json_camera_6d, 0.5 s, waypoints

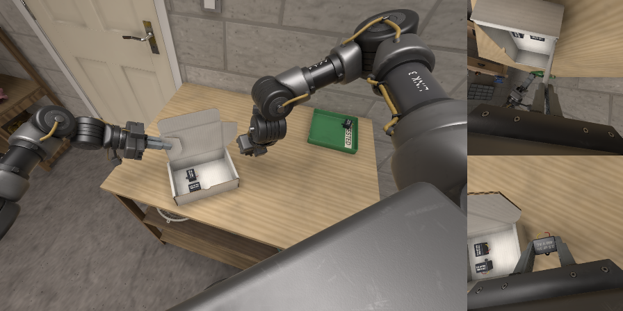R 56 -23 723, -14 23 96, 94 -26 20, 39. L -211 -35 669, 84 11 53, -27 -77 58, 5. Base. Head -24 53. Camera 666, 0 -61 -80
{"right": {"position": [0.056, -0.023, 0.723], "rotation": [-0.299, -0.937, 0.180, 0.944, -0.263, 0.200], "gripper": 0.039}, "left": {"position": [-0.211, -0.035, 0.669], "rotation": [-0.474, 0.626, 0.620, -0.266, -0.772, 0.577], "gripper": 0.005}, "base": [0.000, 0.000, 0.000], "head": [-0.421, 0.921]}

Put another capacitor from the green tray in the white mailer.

{"right": {"position": [-0.056, 0.014, 0.718], "rotation": [-0.298, -0.937, 0.182, 0.944, -0.262, 0.199], "gripper": 0.031}, "left": {"position": [-0.211, -0.032, 0.673], "rotation": [-0.480, 0.630, 0.610, -0.266, -0.767, 0.583], "gripper": 0.000}, "base": [0.000, 0.000, 0.000], "head": [-0.420, 0.921]}
